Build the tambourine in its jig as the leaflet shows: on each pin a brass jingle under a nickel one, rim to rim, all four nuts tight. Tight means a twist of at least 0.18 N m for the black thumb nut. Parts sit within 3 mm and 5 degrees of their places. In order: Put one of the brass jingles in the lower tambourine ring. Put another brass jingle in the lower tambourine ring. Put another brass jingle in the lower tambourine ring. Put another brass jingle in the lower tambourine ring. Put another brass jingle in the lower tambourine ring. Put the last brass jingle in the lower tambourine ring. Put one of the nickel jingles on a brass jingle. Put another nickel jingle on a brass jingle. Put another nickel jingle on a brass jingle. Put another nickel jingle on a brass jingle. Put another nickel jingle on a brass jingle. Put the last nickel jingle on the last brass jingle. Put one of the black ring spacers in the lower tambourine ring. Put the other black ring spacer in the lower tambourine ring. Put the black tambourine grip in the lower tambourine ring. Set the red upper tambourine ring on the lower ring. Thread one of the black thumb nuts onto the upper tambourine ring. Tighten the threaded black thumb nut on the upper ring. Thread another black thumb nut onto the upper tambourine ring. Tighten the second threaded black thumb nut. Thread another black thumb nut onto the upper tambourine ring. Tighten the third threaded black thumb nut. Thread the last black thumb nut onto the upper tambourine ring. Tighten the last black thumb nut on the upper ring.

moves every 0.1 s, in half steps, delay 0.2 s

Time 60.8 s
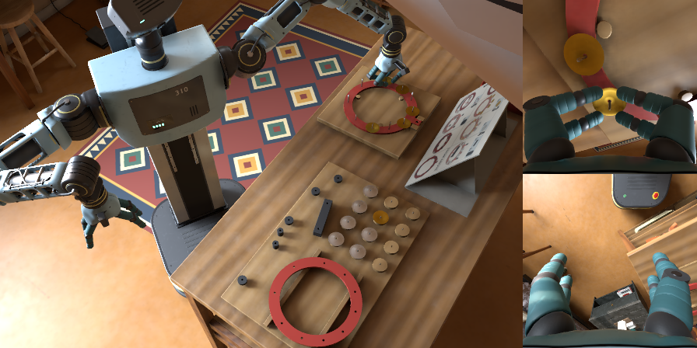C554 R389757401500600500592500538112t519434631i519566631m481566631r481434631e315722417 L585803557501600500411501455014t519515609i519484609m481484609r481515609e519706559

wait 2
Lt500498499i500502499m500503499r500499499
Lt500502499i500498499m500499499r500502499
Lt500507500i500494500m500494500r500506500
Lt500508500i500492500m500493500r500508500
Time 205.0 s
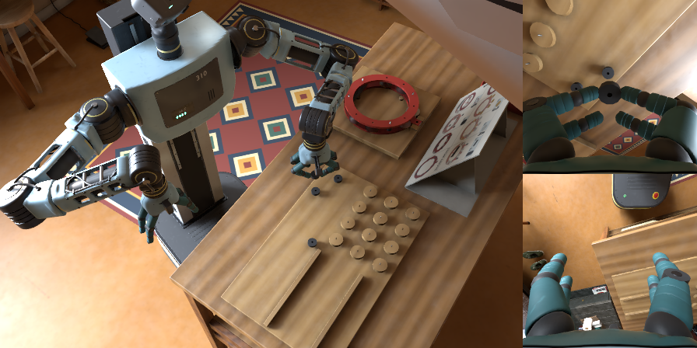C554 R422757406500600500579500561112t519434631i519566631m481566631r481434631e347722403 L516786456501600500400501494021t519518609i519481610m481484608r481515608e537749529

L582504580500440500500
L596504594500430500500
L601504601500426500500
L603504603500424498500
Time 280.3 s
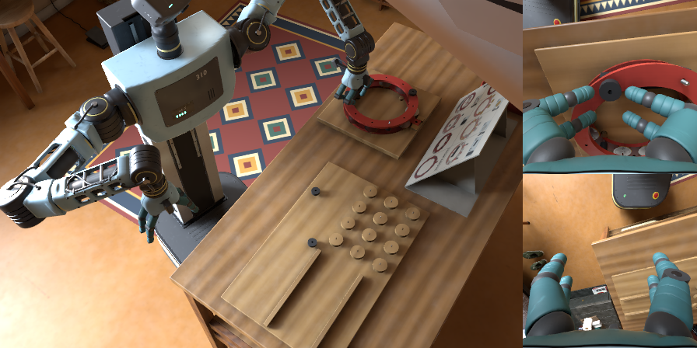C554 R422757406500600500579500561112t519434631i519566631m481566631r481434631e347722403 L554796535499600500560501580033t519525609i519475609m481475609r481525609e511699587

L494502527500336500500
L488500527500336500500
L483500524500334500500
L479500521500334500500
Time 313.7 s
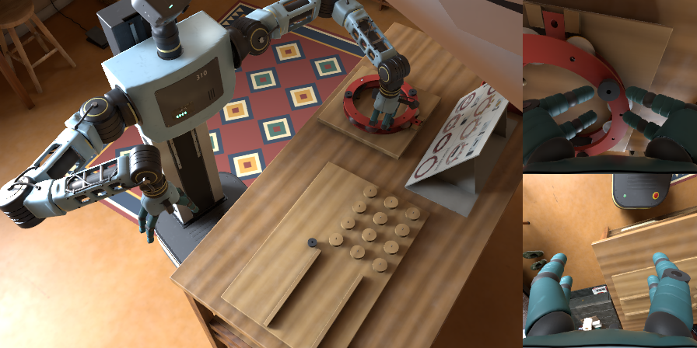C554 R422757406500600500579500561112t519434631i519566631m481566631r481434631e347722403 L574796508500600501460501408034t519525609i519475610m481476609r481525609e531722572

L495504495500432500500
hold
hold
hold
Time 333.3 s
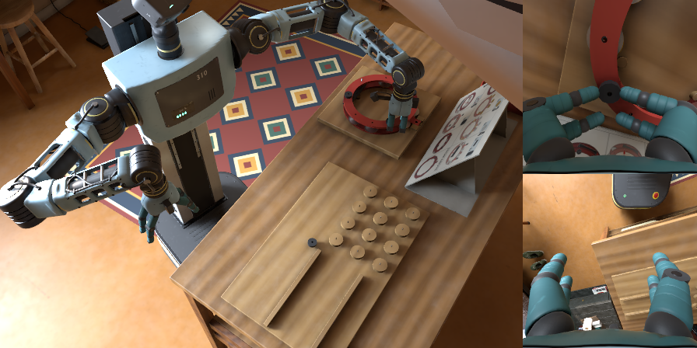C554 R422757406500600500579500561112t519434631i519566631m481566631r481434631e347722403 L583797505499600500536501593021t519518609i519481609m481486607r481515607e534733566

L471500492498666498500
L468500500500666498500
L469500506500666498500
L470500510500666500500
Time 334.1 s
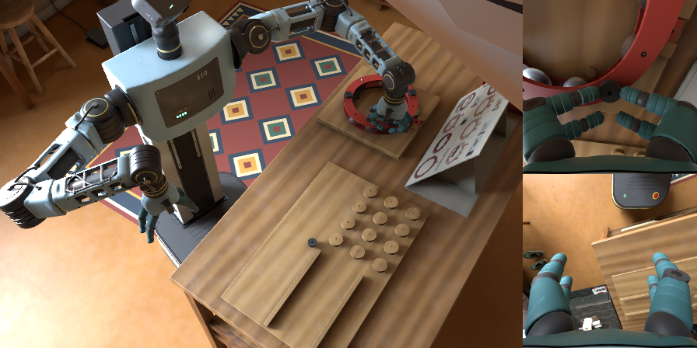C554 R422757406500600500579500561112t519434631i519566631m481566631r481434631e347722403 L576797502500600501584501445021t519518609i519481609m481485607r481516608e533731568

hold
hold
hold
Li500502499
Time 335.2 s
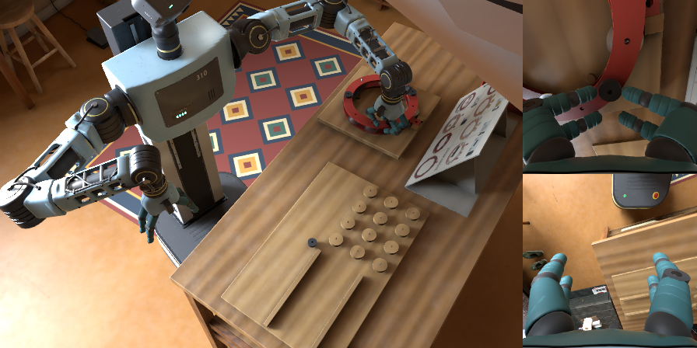C554 R422757406500600500579500561112t519434631i519566631m481566631r481434631e347722403 L575797503500600501564501423029t519522609i519477609m481481608r481520608e533730569

L497500504498492500500m500497501
L502498500498454500500
L509496495498408500500
L515496494500372500500
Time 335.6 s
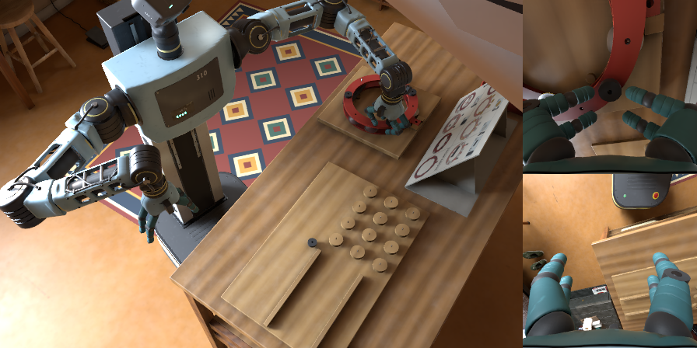C554 R422757406500600500579500561112t519434631i519566631m481566631r481434631e347722403 L575797503500600501565501424034t519525609i519475609m481475609r481524609e533730569

L519498495500354500500
L520500499500350498500
L520500505500348498500
L519500509500346498500
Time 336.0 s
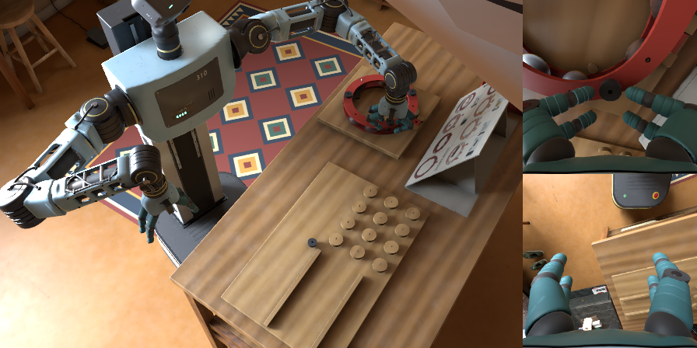C554 R422757406500600500579500561112t519434631i519566631m481566631r481434631e347722403 L578797502499600500598501479034t519525609i519475609m481475609r481525609e533732567

L518500515500346500500
L516502518500346500500
L513502524500346500500
L508500527500346500500
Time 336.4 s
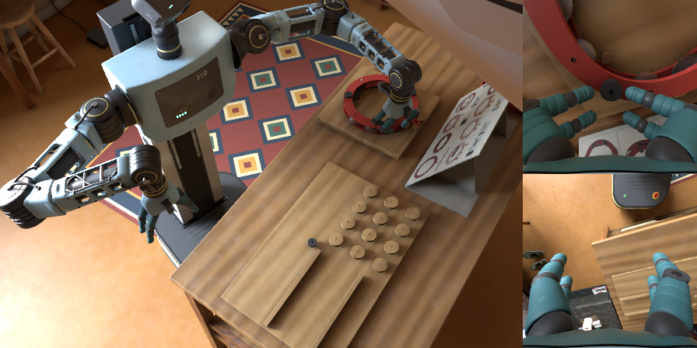C554 R422757406500600500579500561112t519434631i519566631m481566631r481434631e347722403 L581797502499600500582501558034t519525609i519475609m481475609r481525609e534734566

L504500529500344498500
L498500530500346498500
L494500529500346498500
L490500529500346500500
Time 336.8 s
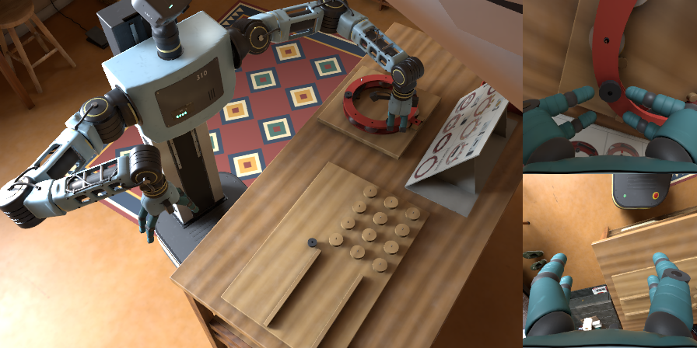C554 R422757406500600500579500561112t519434631i519566631m481566631r481434631e347722403 L583797506499600500512501599034t519525609i519475609m481475609r481525609e533733567

L484500526500346500500
L479500523498346500500
L475500521500346500500
L474500515500346498500
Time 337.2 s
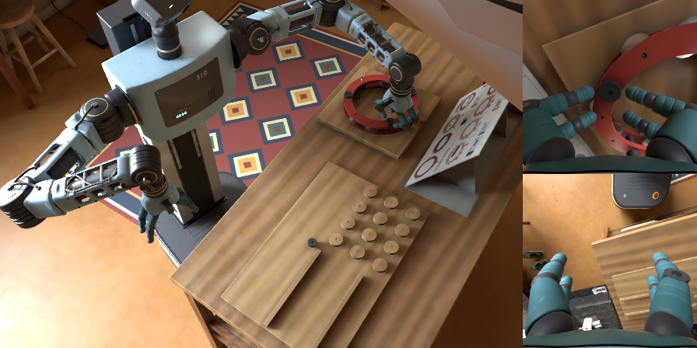C554 R422757406500600500579500561112t519434631i519566631m481566631r481434631e347722403 L582797509500600500435500576034t519525609i519475609m481475609r481525609e532729570

L472500510500346500500
L473500504500346498500
L472500500498346500500
L472500496498346500500
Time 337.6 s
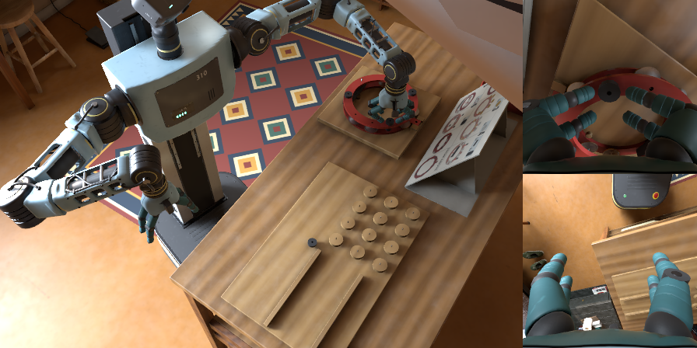C554 R422757406500600500579500561112t519434631i519566631m481566631r481434631e347722403 L579797511501600500400501503034t519525609i519475609m481475609r481525609e531723572

L475500492498346500500
L480502487500346500500
L482506485500354500500
L487506490500392500500
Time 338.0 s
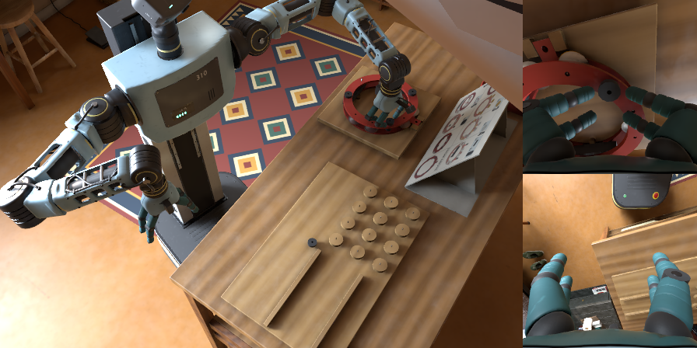C554 R422757406500600500579500561112t519434631i519566631m481566631r481434631e347722403 L575797509501600500431501428034t519525609i519475609m481475609r481525609e531721572

L492504497500436498500
hold
L495500503
hold
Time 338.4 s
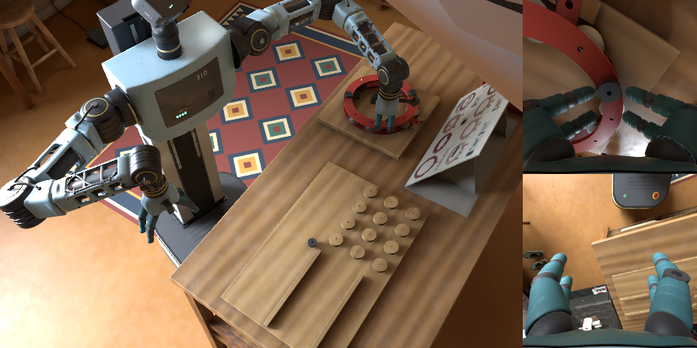C554 R422757406500600500579500561112t519434631i519566631m481566631r481434631e347722403 L574798507500600501480501402034t519525609i519475609m481475609r481525609e531724572

hold
Lt500495500i500505500m500505500r500495500
hold
Lt500495500i500505500m500505500r500495500
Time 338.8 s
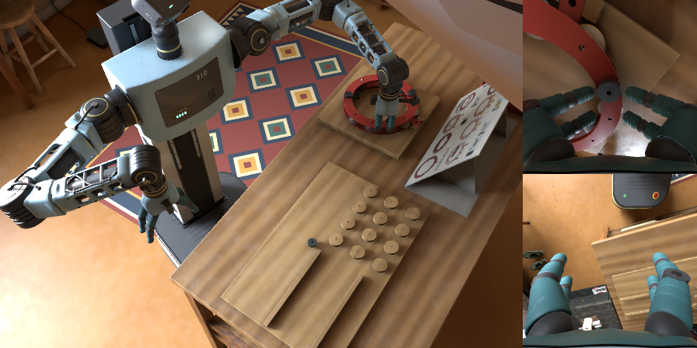C554 R422757406500600500579500561112t519434631i519566631m481566631r481434631e347722403 L574797507500600501482501402033t519525609i519475609m481475609r481525609e532725572

Lt500495500i500505500m500505500r500495500
Lt500495500i500500499m500505500r500495500
Lt500499500i500499499m500505500r500495500
Lt500501499m500505500r500495500
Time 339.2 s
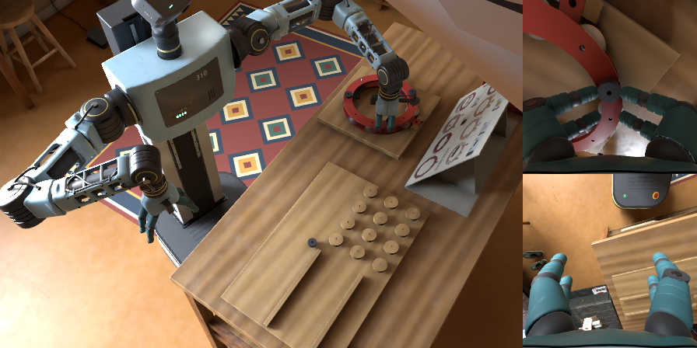C554 R422757406500600500579500561112t519434631i519566631m481566631r481434631e347722403 L574797507500600501482501402022t519518609i519480610m481482609r481518609e532725572

Lm500505500r500495500
Lm500505500r500495500
Lm500505500r500495500
Lm500505500r500495500
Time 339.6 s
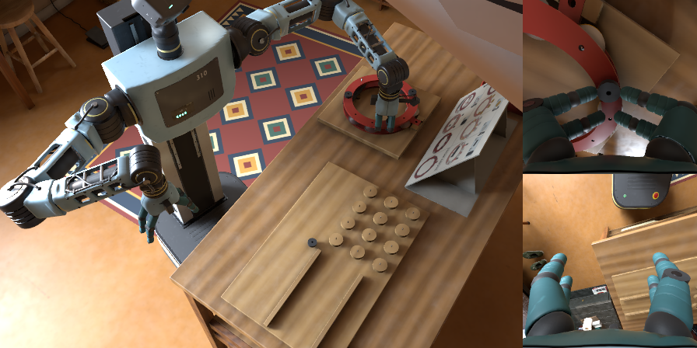C554 R422757406500600500579500561112t519434631i519566631m481566631r481434631e347722403 L574798507500600501482501402024t519519609i519478609m481487609r481512609e532725572

Lm500505500r500495500
Lm500505500r500495500
Lt500495497i500508496m500506495r500494495
Lt500490494i500515491m500512489r500488489
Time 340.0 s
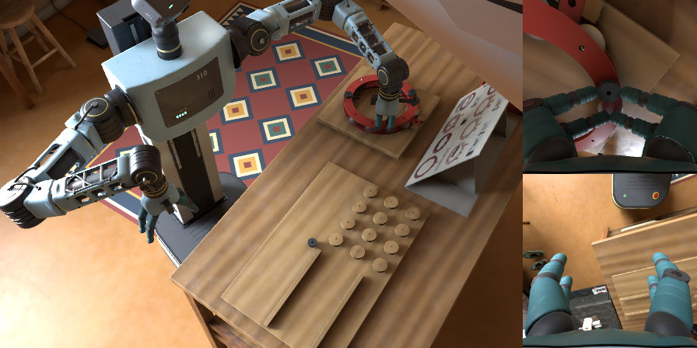C554 R422757406500600500579500561112t519434631i519566631m481566631r481434631e347722403 L574798507500600501482501402024t519519609i519478609m481493609r481507609e532725572

Lt500487491i500520486m500516484r500484484
L495498507500508500500
L498498512500542500500t500488492
L502498518500584500500
L505500523498618500500
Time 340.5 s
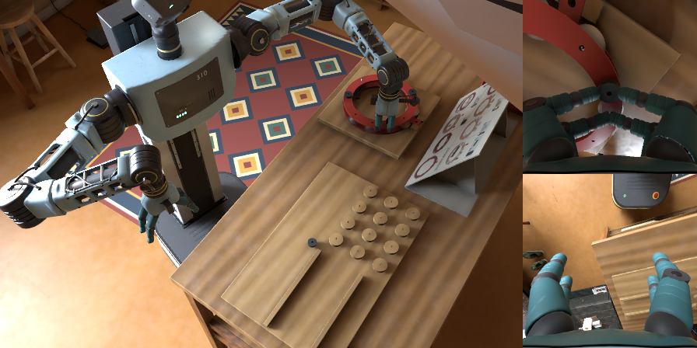C554 R422757406500600500579500561112t519434631i519566631m481566631r481434631e347722403 L574798507500600501481501402018t519516607i519482608m481495607r481505607e532725572

L509500523498634500500
L511500520498640500500
L514500518500642500500
L516500512500644500500
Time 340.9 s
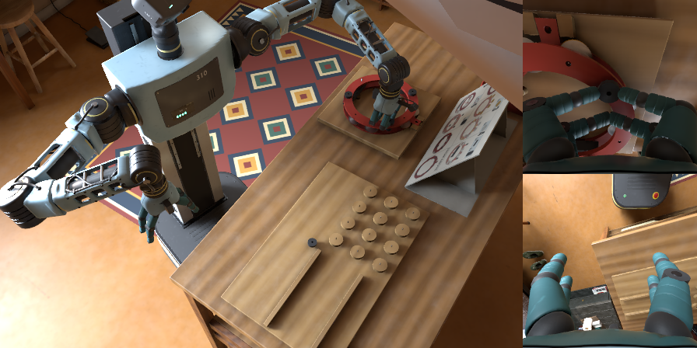C554 R422757406500600500579500561112t519434631i519566631m481566631r481434631e347722403 L575798509500600501435501424018t519516607i519482608m481495607r481505607e531722572

L517500508500644500500
L518500504498644500500
L518500500498642500500
L515500496498642500500e511556475
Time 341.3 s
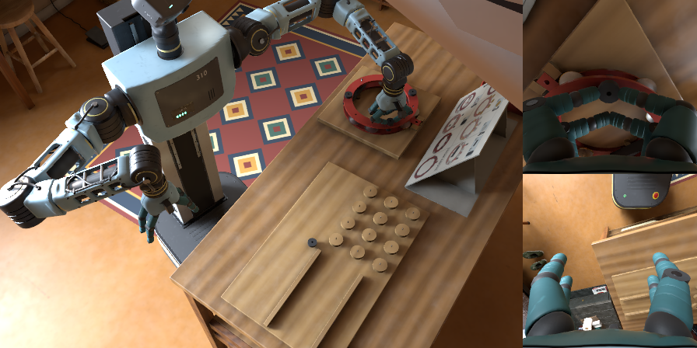C554 R422757406500600500579500561112t519434631i519566631m481566631r481434631e347722403 L578798511500600500401500490018t519516607i519482608m481495607r481505607e531723572

L513500492500642498500e512558471
L510500487500644498500e513560467
L506500485500636498500e513556465
L501500490500600500500
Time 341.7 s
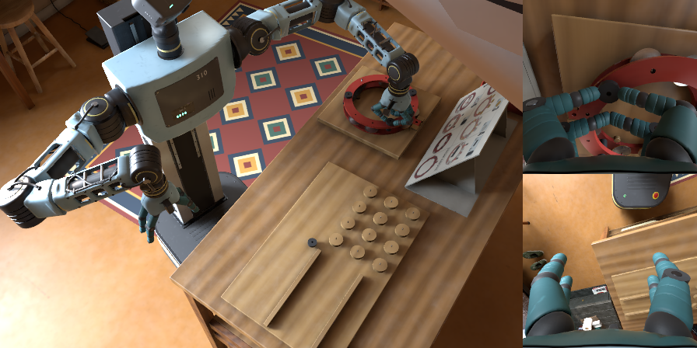C554 R422757406500600500579500561112t519434631i519566631m481566631r481434631e347722403 L582798510500600499421500562018t519516607i519481608m481495607r481505607e532727571

L497500495500558500500
hold
hold
L494500503
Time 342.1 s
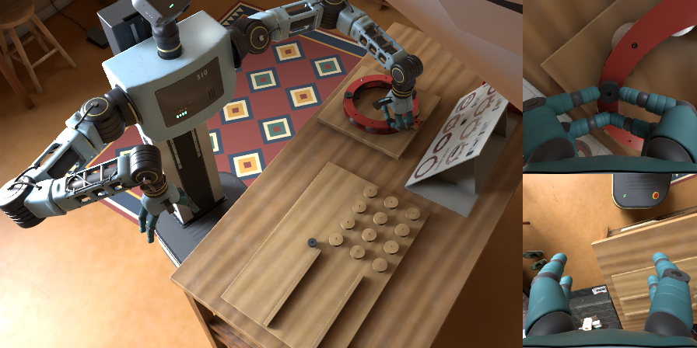C554 R422757406500600500579500561112t519434631i519566631m481566631r481434631e347722403 L583798508499600499470501595018t519516607i519482608m481495607r481505607e533730569

hold
L494500503500506498500
L494500497500536498500
L495500491500570498500
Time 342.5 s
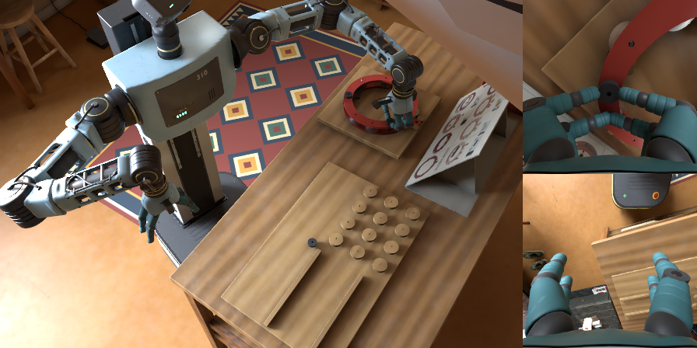C554 R422757406500600500579500561112t519434631i519566631m481566631r481434631e347722403 L583798508499600499474501596018t519516607i519482608m481495607r481505607e533731568

L494500487500600500500
L492500485500614500500
L488500484500618500500
L484500486500620500500
